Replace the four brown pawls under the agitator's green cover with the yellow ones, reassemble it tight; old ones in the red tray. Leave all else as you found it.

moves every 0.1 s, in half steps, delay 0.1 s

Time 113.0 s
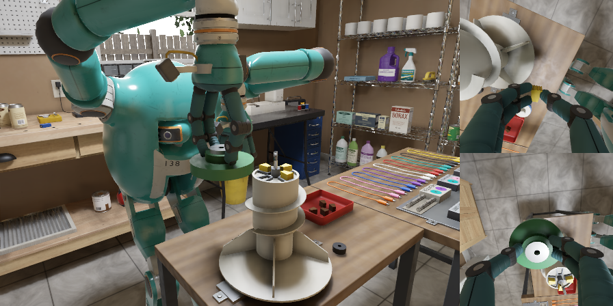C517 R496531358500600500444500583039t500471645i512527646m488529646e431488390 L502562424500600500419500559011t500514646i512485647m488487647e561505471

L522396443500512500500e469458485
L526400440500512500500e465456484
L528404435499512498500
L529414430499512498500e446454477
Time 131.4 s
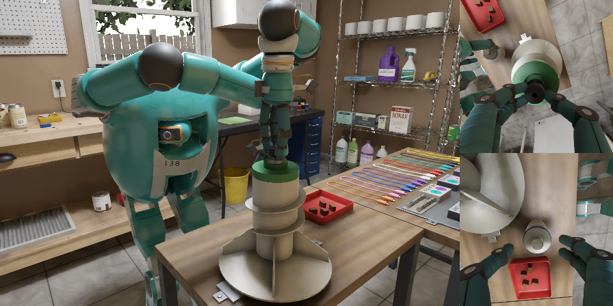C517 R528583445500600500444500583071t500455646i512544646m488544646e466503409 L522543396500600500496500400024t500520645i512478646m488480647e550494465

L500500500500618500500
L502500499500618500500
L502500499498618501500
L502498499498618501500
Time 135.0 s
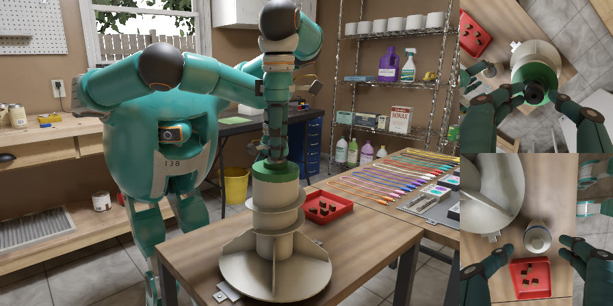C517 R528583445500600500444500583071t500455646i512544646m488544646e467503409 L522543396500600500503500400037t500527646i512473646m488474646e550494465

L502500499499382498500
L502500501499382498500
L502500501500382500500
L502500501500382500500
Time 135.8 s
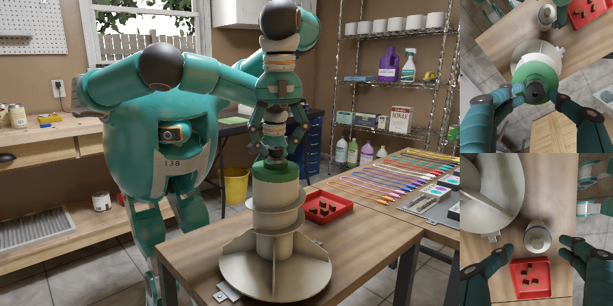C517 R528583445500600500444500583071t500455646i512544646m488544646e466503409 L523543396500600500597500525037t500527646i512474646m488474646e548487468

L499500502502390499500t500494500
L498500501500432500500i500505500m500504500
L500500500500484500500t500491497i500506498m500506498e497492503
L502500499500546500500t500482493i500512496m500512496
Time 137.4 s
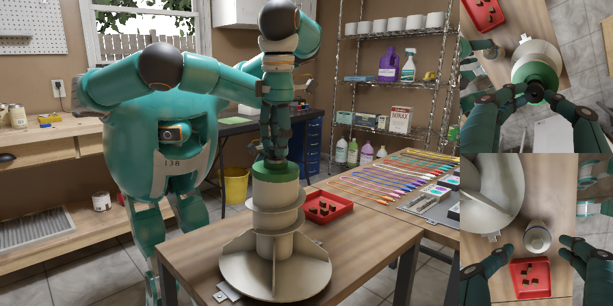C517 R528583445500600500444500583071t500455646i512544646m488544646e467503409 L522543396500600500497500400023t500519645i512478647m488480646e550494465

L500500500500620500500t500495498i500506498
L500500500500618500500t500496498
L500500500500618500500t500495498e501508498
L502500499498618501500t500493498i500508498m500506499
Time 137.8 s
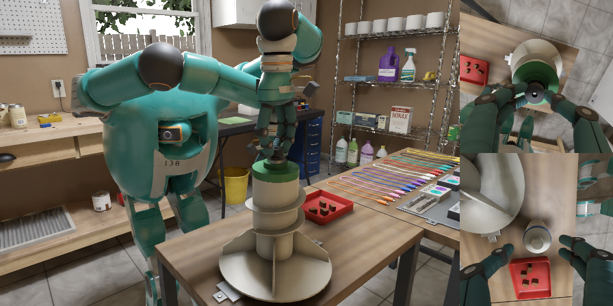C517 R528583445500600500444500583071t500455646i512544646m488544646e467502409 L521543397500600500420500440024t500520645i512479646m488480646e551497464

L502500499499620502500t500490497i500509497m500507498
L502500499500620500500t500489496i500510497m500508498
L502500499500618500500t500488496
L502500499500618500500t500489496i500508498m500506498e502506499
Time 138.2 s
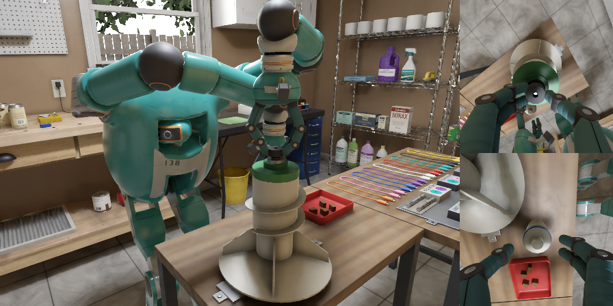C517 R528583445500600500444500583071t500455646i512544646m488544646e467502409 L522543397500600500401500514023t500521645i512480646m488481646e551499464

L502500499500618500500t500490497i500507498
L502500499500618500500i500506498m500505498
L502500499501618502500t500493498i500505499m500504499
L502500499501618502500t500498500i500502500m500501500
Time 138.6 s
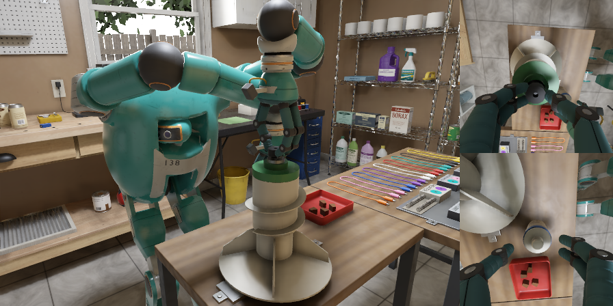C517 R528583445500600500444500583071t500455646i512544646m488544646e467502409 L522543397501600500449500586023t500521645i512480646m488481646e552501464

L502500499500610500500t500501500i500499500m500499500
L502500499500570500500t500502500i500498500m500498500
L502502499500526500500t500503500i500497500m500497500
Lt500504500i500496500m500495500
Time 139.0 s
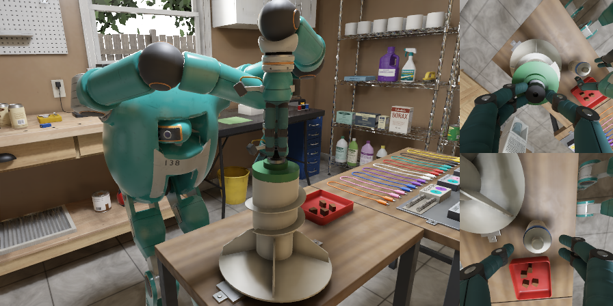C517 R528583445500600500444500583071t500455646i512544646m488544646e467502409 L522543397500600500522500598027t500523646i512478647m488480646e552502464

L500500500t500504500i500496500m500495500
Lm500496500
L498500501500492500500
L498500501500450500500
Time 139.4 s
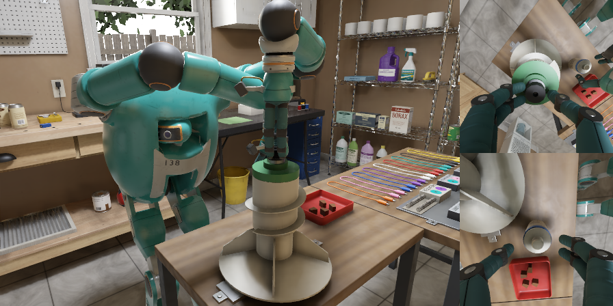C517 R528583445500600500444500583071t500455646i512544646m488544646e467502409 L522543397500600500522500598036t500527646i512474647m488475646e552502464

L498500501500406500500m500499500e501486504
L498500499500386500500
L498498499500382500500
L498498499500380500500
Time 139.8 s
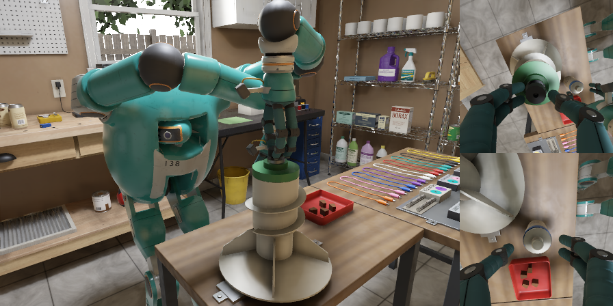C517 R528583445500600500444500583071t500455646i512544646m488544646e467503409 L522543397500600500465500594037t500527646i512474647m488474646e552501464

L498500499500382500500
L498500499499382498500
L499500498499382498500
L499500498500382500500
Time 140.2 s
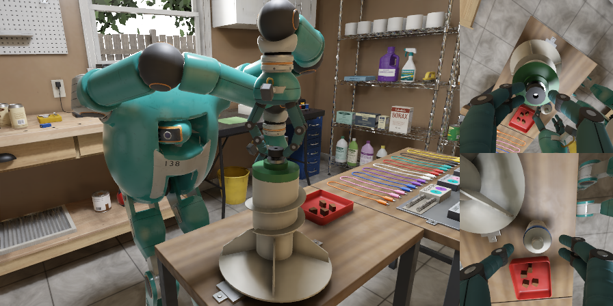C517 R528583445500600500444500583071t500455646i512544646m488544646e467503409 L522543397500600500402500519037t500527646i512474647m488474646e551498464

L499500498500382500500
L499500498500382500500
L501500498500380500500e497484505
L501500498500380500500
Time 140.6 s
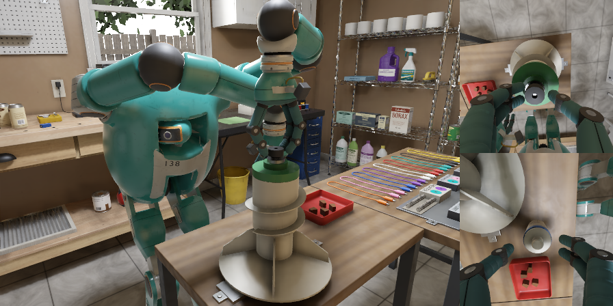C517 R528583445500600500444500583071t500455646i512544646m488544646e467503409 L521543396500600500423500436037t500527646i512474647m488474646e550496465

L501500498500382500500
L502502499502384499500
L502500499500382500500
L502500499500382500500
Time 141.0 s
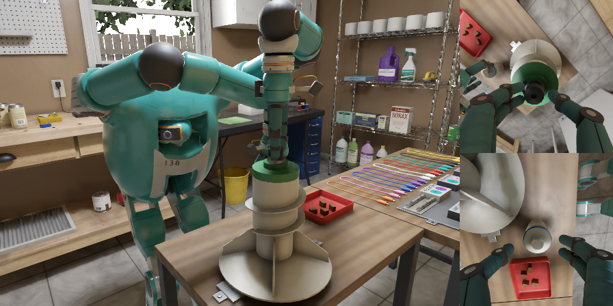C517 R528583445500600500444500583071t500455646i512544646m488544646e467502409 L522543396500600500503500400037t500527646i512474647m488474646e550494465

L502500501502382499500
L502498501502382499500e493480504
L502500501499382498500
L502500501499384498500
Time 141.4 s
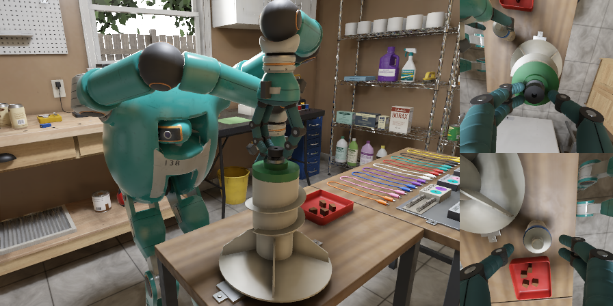C517 R528583445500600500444500583071t500455646i512544646m488544646e467503409 L522543396500600500580500440037t500527646i512474647m488474646e549490466

L501498502500382500500
L501500502500382500500
L501500502500382500500t500495499i500504500m500504500
L499500502500382500500t500494499i500505500
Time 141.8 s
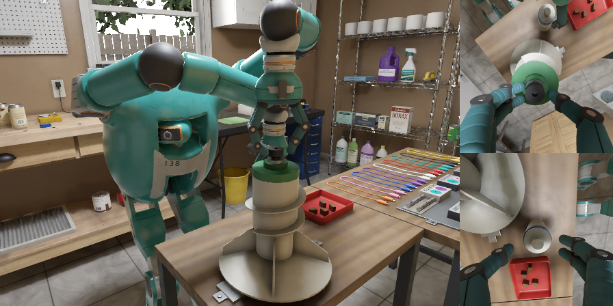C517 R528583445500600500444500583071t500455646i512544646m488544646e466503409 L523543396500600500599500513037t500527646i512474647m488474646e548488467

L499500502500390500500t500494500i500505500m500504500
L501500502500432500500i500505500m500504500
L500500500500484500500t500497499i500502499m500502499
L500500500500546500500t500489496i500509497m500508498
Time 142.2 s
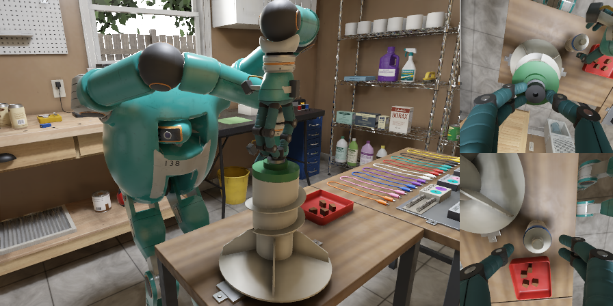C517 R528583445500600500444500583071t500455646i512544646m488544646e467503409 L523543397500600500564500577027t500522646i512478647m488478646e547485468

L499500498500594500500t500485494i500511496m500510497
L501500498500614500500t500487495i500510497m500508498e503510495
L501500496500618500500t500487496i500511497m500508498
L499500498500618500500t500488496
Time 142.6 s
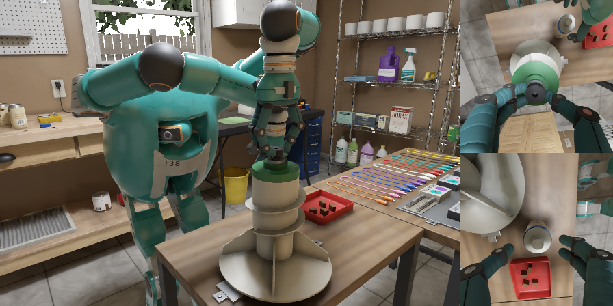C517 R528583445500600500444500583071t500455646i512544646m488544646e466502409 L523543396500600500598500519023t500520645i512479646m488481646e548488467

L499500498500618500500
L499500498500620500500t500490496i500510497m500507498
L499500498500620500500t500491497
L499500498500618500500i500509497m500506498
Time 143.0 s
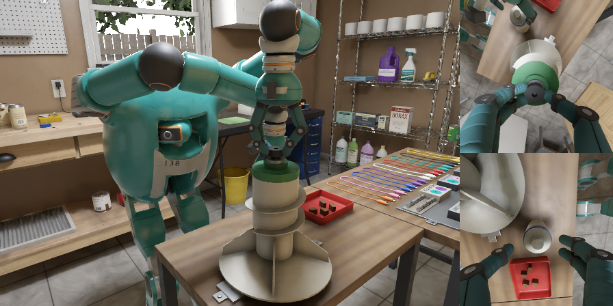C517 R528583445500600500444500583071t500455646i512544646m488544646e467502409 L522543396500600500583500444023t500520645i512479646m488480646e549491466

L499500498500618500500
L499500498500618500500i500510497m500507498
L500500500500618500500t500489496i500511497m500509498
L500500500500616500500i500512497e501508498
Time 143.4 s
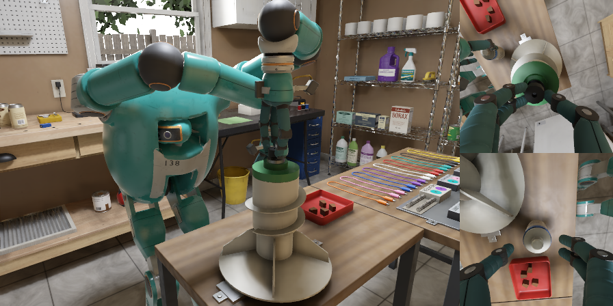C517 R528583445500600500444500583071t500455646i512544646m488544646e467502409 L522543396500600500496500400024t500520645i512478646m488480646e550495465

L500500500500618500500m500509497
L500500500499618502500i500511497
L502500499499618502500t500490496i500510497m500508497
L502500499500618500500t500491497i500509497m500507498
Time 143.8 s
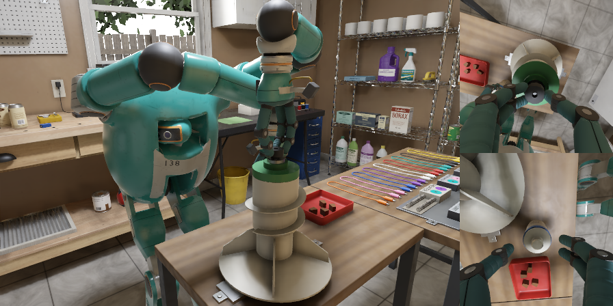C517 R528583445500600500444500583071t500455646i512544646m488544646e467503409 L521543396500600500427500432023t500520645i512479647m488480646e551497465

L502500499500618500500
L502500499498618501500e505504503
L502500499498618501500t500489496
L502500499500620500500
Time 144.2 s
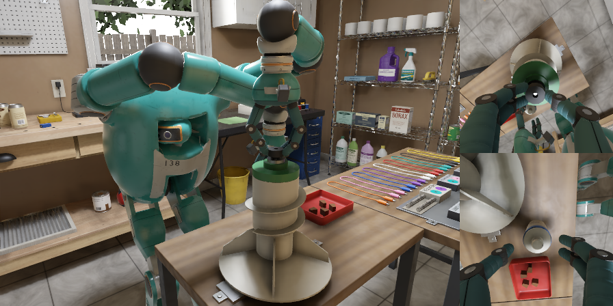C517 R528583445500600500444500583071t500455646i512544646m488544646e467503409 L522543397500600500403500525023t500521645i512480646m488481646e552499465

L502500499501620502500
L502500499501618502500
L502500499500618500500t500492498i500506499m500504499
L501500498500618500500t500497499i500502499m500501499
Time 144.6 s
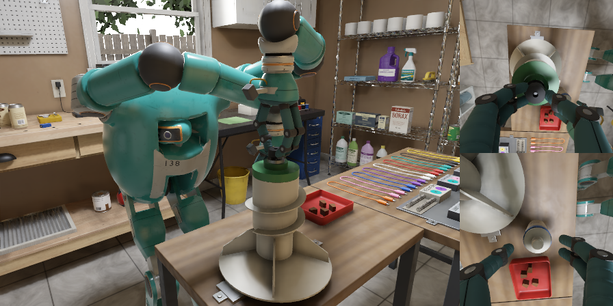C517 R528583445500600500444500583071t500455646i512544646m488544646e467503409 L522543397500600500459500591023t500521645i512480646m488481646e552502464

L501500498500612500500t500501500i500499500m500499500
L502500499500568500500t500502500i500498500m500498500
L500500500500524500500t500503500i500497500m500496500
Lt500504500i500496500m500495500
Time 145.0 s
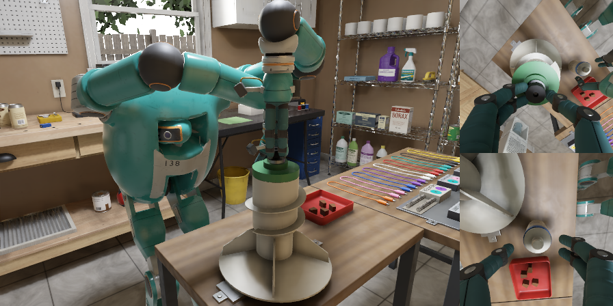C517 R528583445500600500444500583071t500455646i512544646m488544646e466503409 L522543397500600500522500598027t500523646i512478647m488480646e552503464

hold
hold
R500524500 L500500500500450500500m500498501e502490506
R501550502 L498500501500400500500t500501500i500499500m500498501
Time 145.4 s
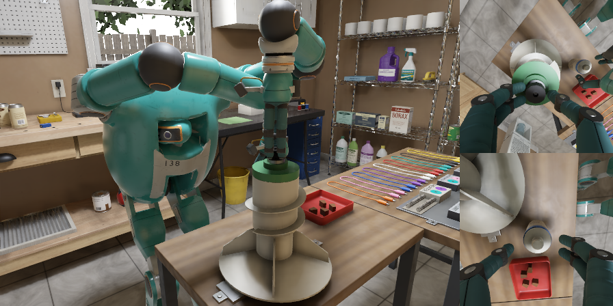C517 R528583445500600500444500583071t500455646i512544646m488544646e467504409 L522543397500600500517500598035t500527646i512474647m488476646e552502464

R501564502 L498500501500384500500
R500564500t500504500i500496500m500495500 L498500501500384500500
R499560498t500505500i500495500 L498500499500382500500
R501548502t500505500i500495500m500495500 L497500497500380500500
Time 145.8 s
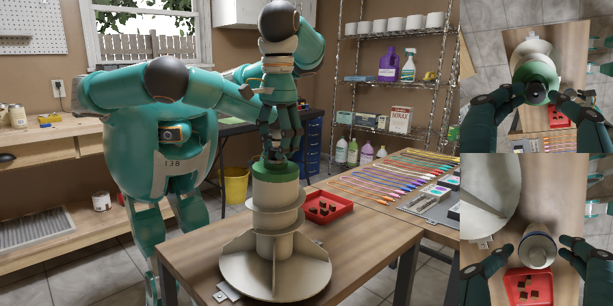C517 R528597445500600500444500583068t500457646i512542646m488542646e469512409 L522543397500600500436500576037t500527646i512474647m488474647e552500464

R498526501t500505500i500495500m500495500 L498500499500382500500
R500508500t500505500i500495500m500495500 L498500499499382498500
Rt500505500i500495500m500495500 L499500498499382498500
R500500500t500505500i500495500m500495500 L499500498500382500500e497486503
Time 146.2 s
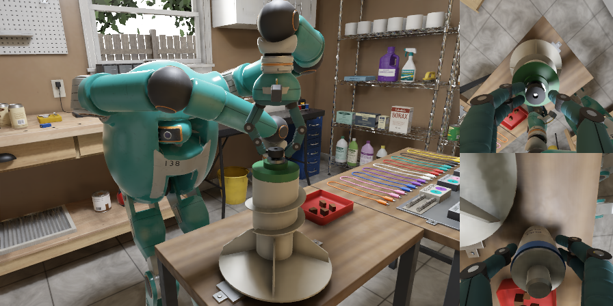C517 R528602445500600500444500583057t500462646i512537647m488536646e470514410 L521543396500600500400500497037t500527646i512474647m488474647e551498464

Rt500505500i500495500m500495500 L501500498500382500500
Rt500500499i500495500m500501500 L501498498500382500500
Rt500508498i500495499m500495499 L501500498500382500500
Rt500524493i500483496m500482496 L501500498500382500500
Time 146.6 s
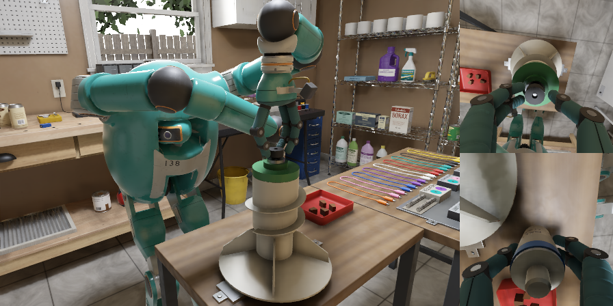C517 R528602445500600500444500583053t500464645i512533647m488535646e470514410 L522543396500600500440500420037t500527646i512474647m488474647e550496465

Rt500538485i500472491m500471491 L502500499500382500500
Rt500541482i500468489m500468490 L502500499502382499500
Ri500467489m500466489 L502500499500382500500e494482502
L502500499500382500500
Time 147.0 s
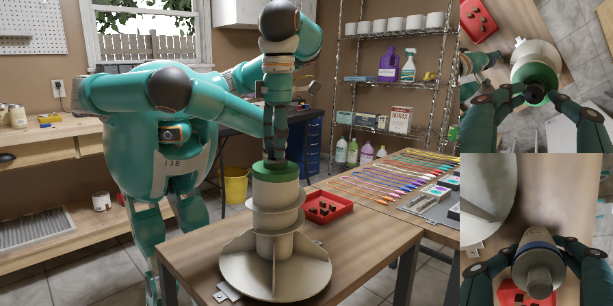C517 R528602445500600500444500583048t500468644i512532646m488534646e470514410 L522543396500600500514500401037t500527646i512474647m488474647e550494465

L502498501500382500500
L503502503502382499500
L501500504502382499500
L501500502499382498500
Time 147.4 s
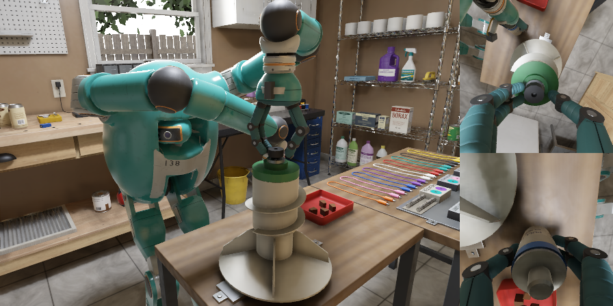C517 R528602445500600500444500583048t500468644i512532646m488534646e470514410 L522543396500600500586500449037t500527646i512474647m488474647e549491466

L501500502499382498500
L501500502500382500500t500495500i500504500m500504500e491476506
L499500502500382500500i500505500m500505500
L499498502500388500500t500495500m500505500
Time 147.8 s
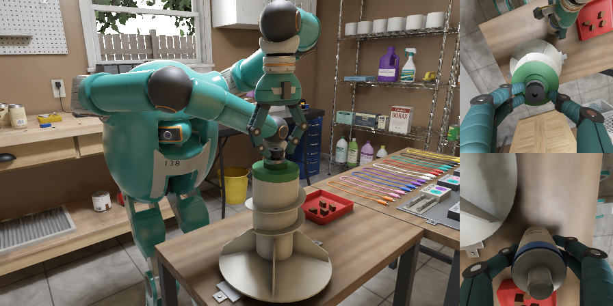C517 R528602445500600500444500583048t500468644i512532646m488534646e470514410 L523543396500600500594500535036t500527646i512474647m488474647e548487467

L499500502500430500500t500499500i500501500m500501500
L500500500500484500500t500492497i500505498m500505498
L501500498500546500500t500483494i500512496m500512496
L501500498500596500500t500477490i500517494m500517494
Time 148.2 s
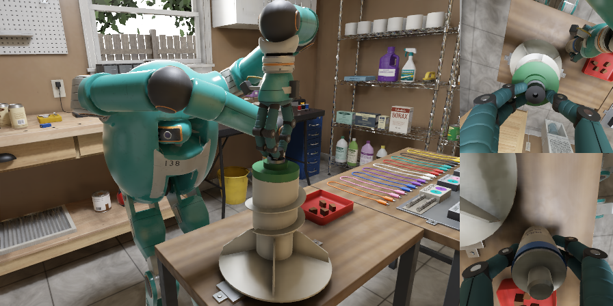C517 R528602445500600500444500583048t500468644i512532646m488534646e470514410 L523543397500600500564500577027t500522645i512478646m488479646e547484468

L501500498501616502500t500479491m500514495
L499500498501616502500t500483493i500515495m500512496
L499498498500618500500t500489496i500511497m500507498
L499498498498620501500
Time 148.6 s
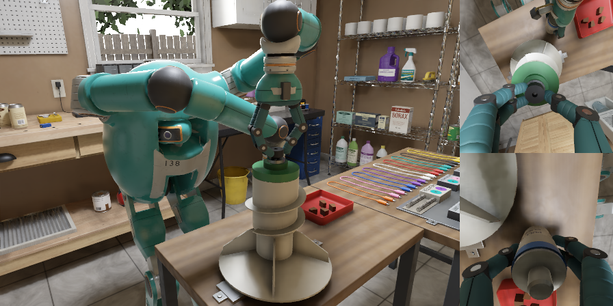C517 R528602445500600500444500583048t500468644i512532646m488534646e470514410 L523543396500600500600500497023t500519645i512479646m488481645e549490467

L499500498498618501500i500510497
L499500498500618500500t500490497
L499500498500618500500i500510497
L499500498500620500500t500489496i500511497m500509498
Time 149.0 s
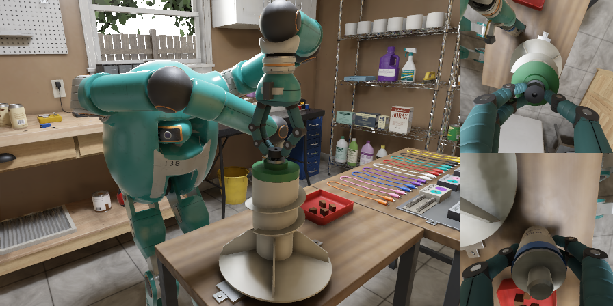C517 R528602445500600500444500583048t500468644i512532646m488534646e470514410 L522543396500600500560500420023t500520645i512478646m488481646e550493465

L500500500500618500500t500488495i500513496m500510497e499504498
L500500500498618501500t500487495
L500500500498620501500t500488496
L502500499500620500500i500512497
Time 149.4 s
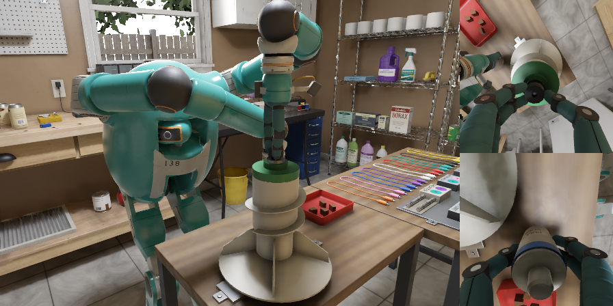C517 R528602445500600500444500583048t500468644i512532646m488534646e470514410 L521543396500600500474500403023t500519645i512478646m488480646e550495465

L502500499500618500500t500489496m500509497
L502500499498618501500i500511497
L502500499498618501500t500490496i500510497m500508497
L502500499500618500500
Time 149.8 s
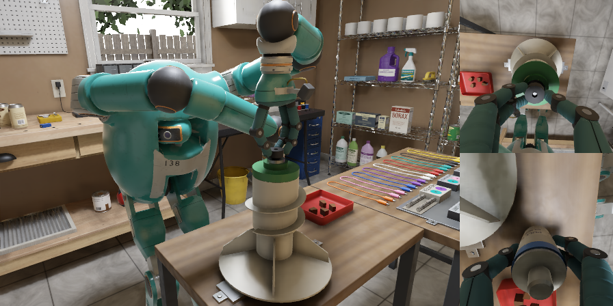C517 R528602445500600500444500583048t500468644i512532646m488534646e470514410 L521543397500600500409500460023t500520645i512479646m488481646e551498465

L502500499500618500500t500490497i500509498m500507498
L501500498499618502500t500489496i500509497
L502500499501620502500e502504499
L502500499500618500500
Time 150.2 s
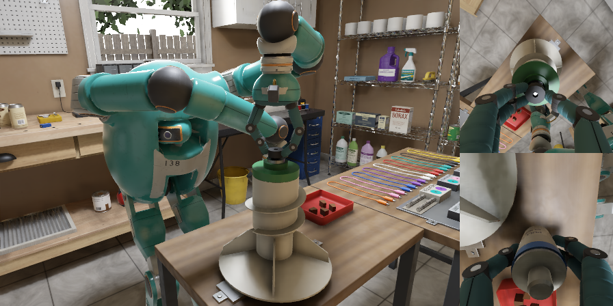C517 R528602445500600500444500583048t500468644i512532646m488534646e470514410 L522543397500600500407500536024t500521645i512479646m488481646e552500464

L501500498498618501500
L501500498498618501500t500491497i500506498m500504498
L501500498500618500500t500497499i500502499m500501499
L501500498500610500500t500501500i500499500m500499500
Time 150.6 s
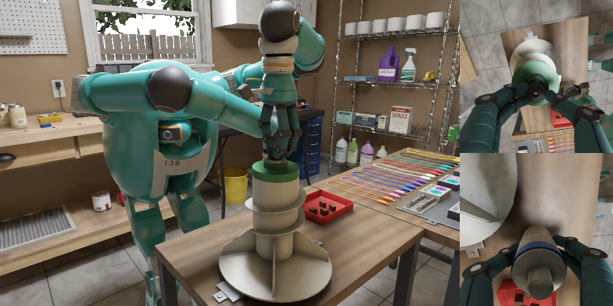C517 R528602445500600500444500583048t500468644i512532646m488534646e470514410 L522544397500600500470500595024t500521645i512479646m488482646e552502464

L500500500500570500500t500502500i500498500m500498500
L500500500t500503500i500497500m500496500
L500500500500504500500t500504500i500496500m500495500
hold
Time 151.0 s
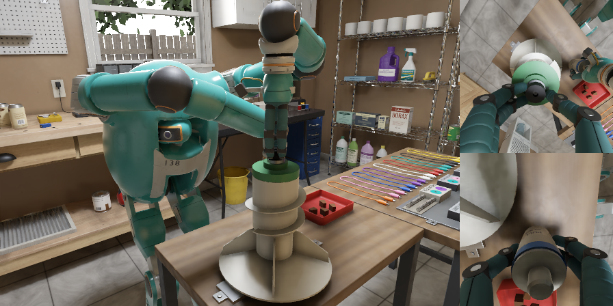C517 R528602445500600500444500583048t500468644i512532646m488534646e470514410 L522544397500600500522500598028t500523645i512477646m488480646e552503464

L500500500500492500500m500496501
L498500501500452500500t500501500
L498500501500410500500t500501500
L498500501500392500500
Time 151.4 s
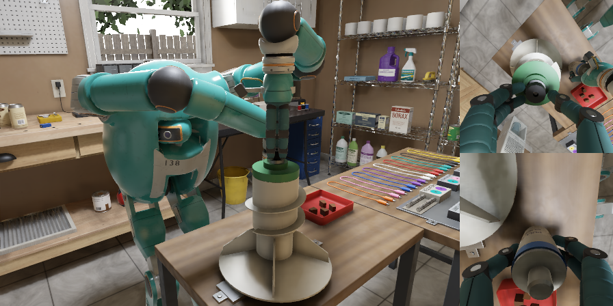C517 R528602445500600500444500583048t500468644i512532646m488534646e470514410 L522544397500600500497500600035t500527645i512474646m488475646e552502464

L498500501500390500500m500499500e498486501
L498500499500388500500
L498500499500388500500
L498500499500390500500
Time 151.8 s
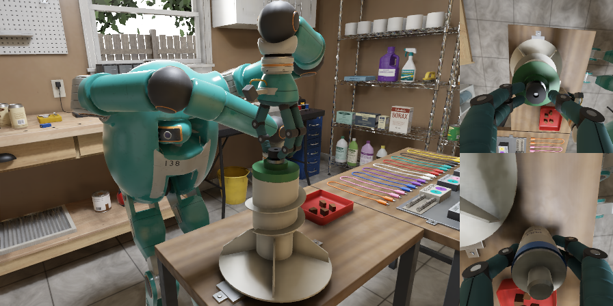C517 R528602445500600500444500583048t500468644i512532646m488534646e470514410 L522544397500600500424500565036t500527646i512474646m488474647e552500464

Rt500539484i500467488 L498500499500388500500
L499498498500388500500
L499500498500390500500
L499500498500388500500
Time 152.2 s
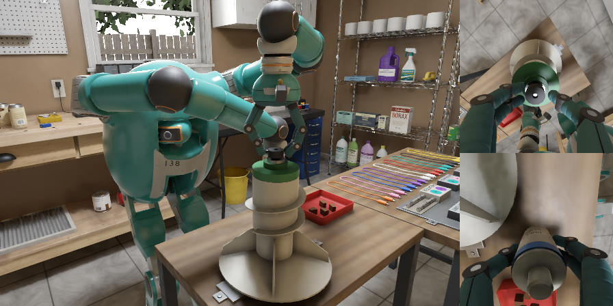C517 R528602445500600500444500583048t500468644i512532646m488534646e470514410 L521543397500600500400500497037t500527646i512474646m488474647e551499464

L499500498500388500500e494482500
L501500498502388499500
L501500498500390500500
L501500498499388498500
